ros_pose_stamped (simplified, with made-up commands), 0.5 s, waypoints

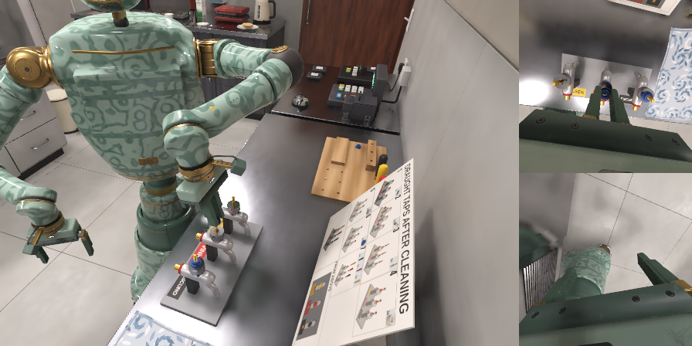R 327 -250 822, 0 0 -100, 0 -100 0, 110. L 513 172 1072, 9 19 -98, 80 -60 -5, 16. Base. Camera 987 142 1561, -76 20 -61, 24 97 2
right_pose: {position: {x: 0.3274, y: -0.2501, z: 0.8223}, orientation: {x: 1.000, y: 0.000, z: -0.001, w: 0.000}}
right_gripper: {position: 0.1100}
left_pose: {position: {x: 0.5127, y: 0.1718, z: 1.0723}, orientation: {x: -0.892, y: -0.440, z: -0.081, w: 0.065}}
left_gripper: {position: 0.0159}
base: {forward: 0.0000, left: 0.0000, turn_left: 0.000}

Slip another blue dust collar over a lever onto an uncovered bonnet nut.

right_pose: {position: {x: 0.3272, y: -0.2499, z: 0.8224}, orientation: {x: 1.000, y: 0.000, z: -0.001, w: 0.000}}
left_pose: {position: {x: 0.5123, y: 0.1724, z: 1.0465}, orientation: {x: -0.892, y: -0.440, z: -0.081, w: 0.065}}
left_gripper: {position: 0.0100}
